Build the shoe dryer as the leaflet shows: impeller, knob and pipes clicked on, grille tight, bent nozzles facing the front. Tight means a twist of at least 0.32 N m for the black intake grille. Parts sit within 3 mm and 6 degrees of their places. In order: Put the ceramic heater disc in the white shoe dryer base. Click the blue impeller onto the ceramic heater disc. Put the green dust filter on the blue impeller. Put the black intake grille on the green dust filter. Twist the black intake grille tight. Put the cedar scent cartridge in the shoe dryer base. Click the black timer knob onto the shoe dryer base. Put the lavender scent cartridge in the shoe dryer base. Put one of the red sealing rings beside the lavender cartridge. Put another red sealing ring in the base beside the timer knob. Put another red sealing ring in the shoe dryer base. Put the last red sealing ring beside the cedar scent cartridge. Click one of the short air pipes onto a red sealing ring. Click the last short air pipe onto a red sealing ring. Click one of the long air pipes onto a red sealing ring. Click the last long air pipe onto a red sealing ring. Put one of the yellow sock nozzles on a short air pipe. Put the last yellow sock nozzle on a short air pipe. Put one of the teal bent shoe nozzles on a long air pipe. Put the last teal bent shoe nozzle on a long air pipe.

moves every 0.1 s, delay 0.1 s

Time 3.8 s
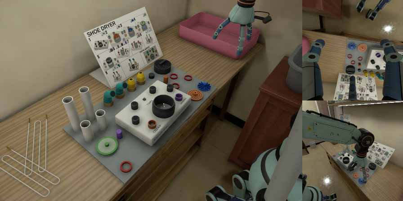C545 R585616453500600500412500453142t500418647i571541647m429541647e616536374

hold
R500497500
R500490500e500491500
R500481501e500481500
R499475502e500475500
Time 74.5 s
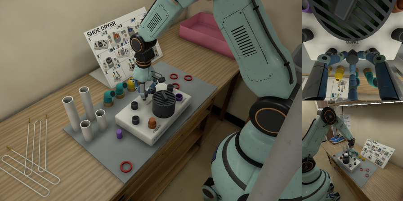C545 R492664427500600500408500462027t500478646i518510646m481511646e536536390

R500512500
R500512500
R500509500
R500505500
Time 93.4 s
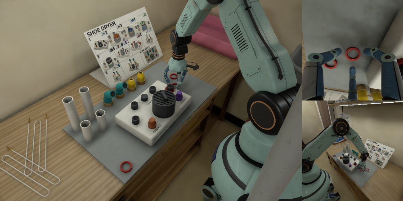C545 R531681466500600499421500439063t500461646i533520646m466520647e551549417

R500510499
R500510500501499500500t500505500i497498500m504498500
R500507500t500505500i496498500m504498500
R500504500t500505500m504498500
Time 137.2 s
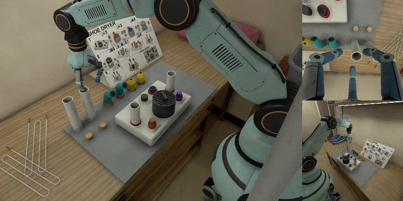C545 R437637412501600499408500462058t500463646i532519646m468518646e516550381

R491511501
R498507501
R500504501
hold
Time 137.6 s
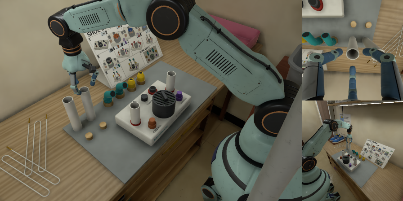C545 R433641412500600500408500462058t500463646i532519646m468518646e511556381

hold
hold
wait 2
R500510499t500504500i496498500m504498500
R501518499500499499500
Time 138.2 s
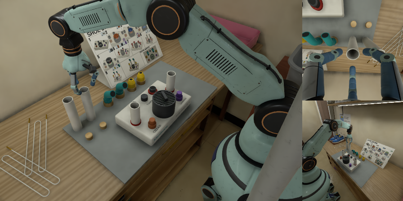C545 R433641412500600500408500462058t500463646i532519646m468518646e511556381

R501518499t500504500m504498500
R500512499500500500500t500504500i497498500m504498500
R500507500t500504500i497498500m504498500
Rt500504500i497498500m504498500
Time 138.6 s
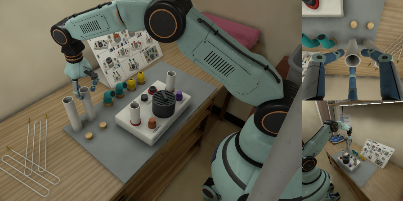C545 R433648411501600500408501461047t500469646i528516646m473516646e510558382

Rt500504500i497498500m504498500
Rt500504500i497498500m504498500
Rt500504500i497498500m504498500
Rt500504500i497498500m504497500
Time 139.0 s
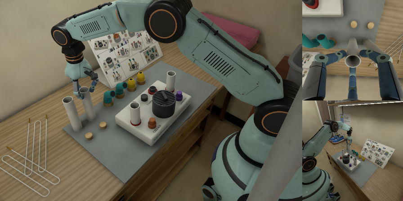C545 R433648412501600500408501461038t500474646i524514646m477514646e510558382

R500499500t500499500i497498500m500499500
R500493500t500503499i496498499m504497498
R501484500t500508497i490495496m510494495
R504470501t500512495i487493494m515492493
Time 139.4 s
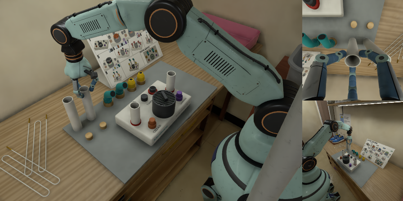C545 R433646412501600500408501461036t500474646i523513646m478512647e510558382

R508459503t500509496i490494495m512494495
R517456507t500508497i491494496
R526458511t500509497i489493496m513493495
R535464514t500510496i488492494m514492493
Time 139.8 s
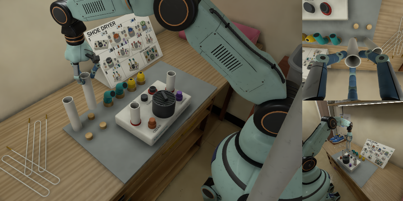C545 R438629414500600500408500461034t500476646i522513646m479512646e515550381

R541471517t500512496i486491494m516491493
R544480519t500512495i486491493
R547487521
R548493521m515492493
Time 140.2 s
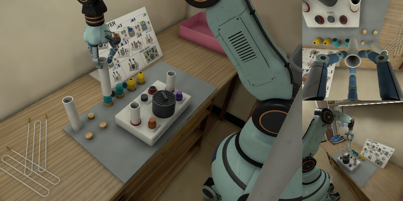C545 R456618422500600500408500461033t500476646i522513646m479512646e529537381

R548496520
R549499520
R550502521
R549505521
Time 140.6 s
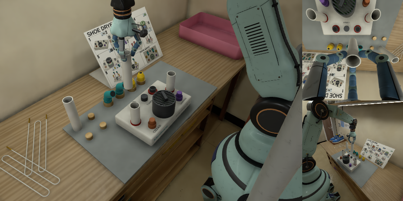C545 R478617431500600500408500461033t500476646i522513646m479512646e543528381

R546507520
R542512518
R536515515
R523515509
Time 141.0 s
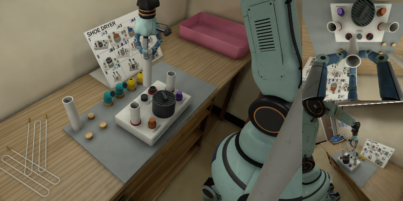C545 R497621439500600499408500461033t500476646i522513646m479512646e552524381

R510512504
R503508502t500510496i488493495m513493494
R500504501t500508497i491494496m510494496
hold
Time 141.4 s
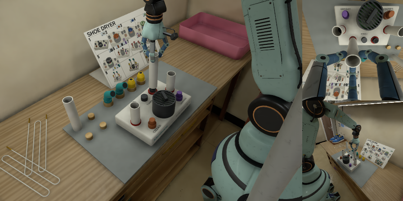C545 R502626441501600499408500461033t500476646i522513646m479512646e553524383

hold
hold
R499501500
R499504500500500499500
R499508500
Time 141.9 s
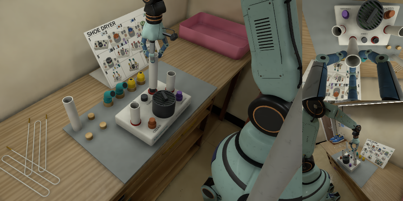C545 R502626441501600500408501461033t500476646i522513646m479512646e553524383

R499511500
R500513500
R500513500
R500510500
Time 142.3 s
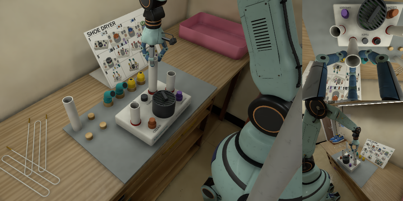C545 R501631441502600500408501461033t500476646i522513646m479512646e551525384

R500506500
Rt500509497i489493496m512493495
Rt500510496i487492495m514492494
Rt500512495i486491494m515492493
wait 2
R500500500
R500498500
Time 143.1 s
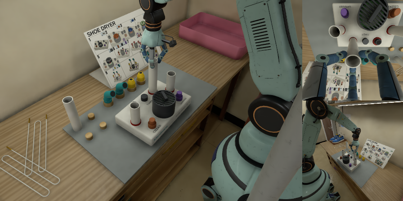C545 R501633441501600500408501461033t500476646i522513645m480512646e551526385

R500498500
Rt500507497i491494496m510494496
Rt500509497i489493495m511493495
Rt500510496i487492494m513492494
Rt500509497i490493496m511494495
R500500500t500503499i496498499m504498499
R500501500t500499500i501501500m499501500
R500500500t500497500i503502500m497502500
R500498500t500495500i504503500m496503500
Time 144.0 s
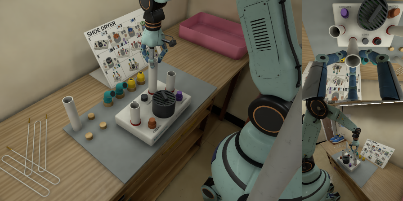C545 R501632441501600500408501461036t500474646i524513646m478513646e551526385

R500492500t500489500i510506500m489506500
R500484499i507504500m491505500
R497474497t500494500
R490469495i501501500
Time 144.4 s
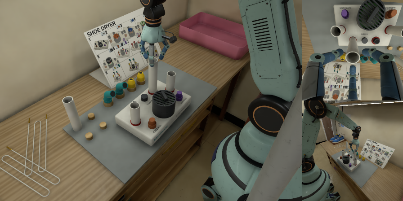C545 R501627440502600500408501461056t500464646i531518646m469518646e552525384

R477475488
R464485481
R456497477
R454505475
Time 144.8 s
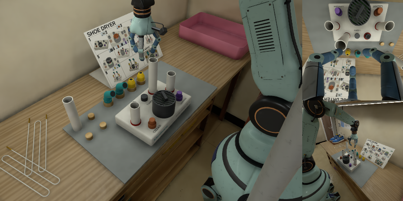C545 R489618434502600500408502461057t500464646i532518646m468519646e551524380

R454508475
R454510475500500501500
R453511475
R454511475
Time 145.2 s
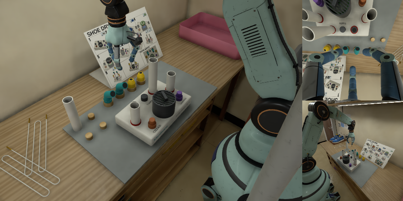C545 R469622423502600500408502461057t500464646i532519646m468519646e539529380

R454512475
R454512475
R455513475
R454514475
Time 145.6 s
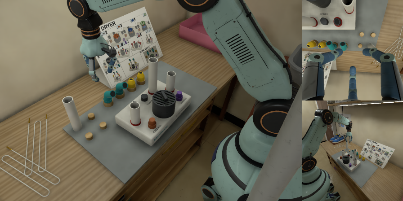C545 R449627412502600500408502461057t500464646i532519646m468519646e526538379

R455514476
R455515476500500502500
R459517479
R466518482
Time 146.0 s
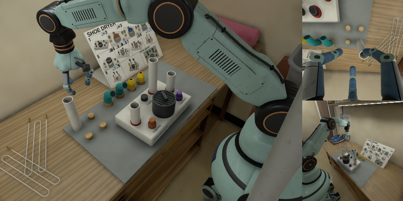C545 R429633401501600500408501461057t500464646i532519646m468519646e512553376

R478518488
R490515495
R497509499
R499504500
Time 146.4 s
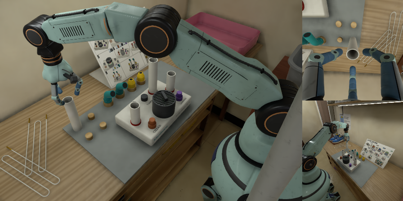C545 R421640397501600500408501461057t500464646i532519646m468519646e504564374

hold
hold
hold
hold
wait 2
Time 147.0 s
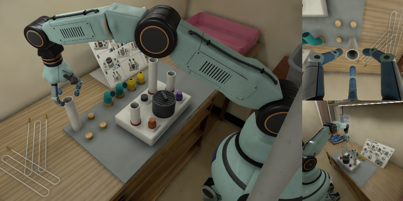C545 R421641397500600500408500461057t500464646i532519646m468519646e503565374

R501500500
hold
hold
hold
R500509501500501500500t500504500i497498500m504498500
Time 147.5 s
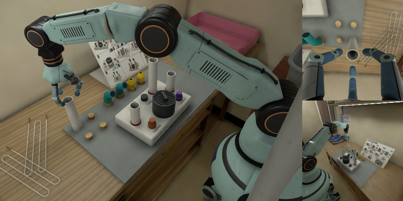C545 R421641397500600500408500461057t500464646i532519646m468519646e504564374

R500518501499501500500
R499518501t500504500m504498500
R500513500t500504500i497498500m503498500
R500506499t500504500i497498500m503497500
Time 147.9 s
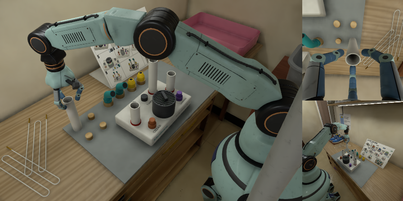C545 R421647397501600499408500462050t500468646i529517646m472517646e503566375

R500502500t500504500m503498500
R500500500t500504500i497498500m503498500
Rt500504501i497498501m504498501
Rt500504501i497498501
